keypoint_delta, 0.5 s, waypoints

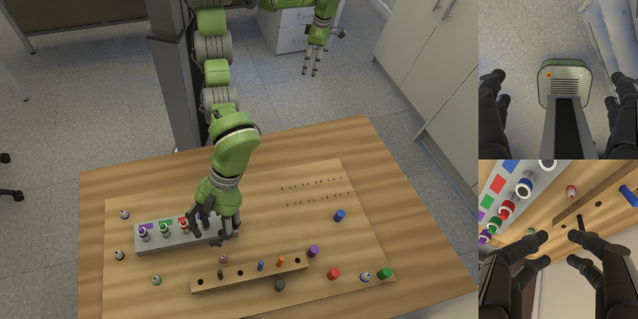R -53 656 235, -21 90 -37, 88 0 -48, 23, tips 18 -19 147, 18 20 147, -18 19 147, -18 -19 146. L 290 752 950, 0 100 0, -26 0 -96, 126, tips 18 74 147, 18 -74 147, -18 -74 147, -18 74 147. Base. Camera 831, 2 84 55, 100 -2 0

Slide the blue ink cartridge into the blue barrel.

R613526451491500511484500501t500500500i500500500m500501500r500500500 L500500500500500500500500500 B500500500
